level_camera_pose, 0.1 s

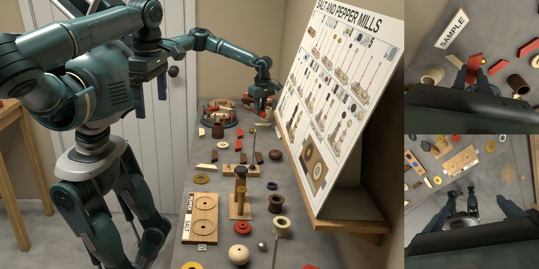R -123 295 743, 0 100 0, -31 0 -95, 110. L 251 563 1322, 1 100 1, -87 1 -49, 23. Base. Camera 662, 0 45 89, 100 0 0
R469574436500600500469500405110 L563641580501600501413501451023 B500500500

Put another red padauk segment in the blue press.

L556641585501600501445501417000
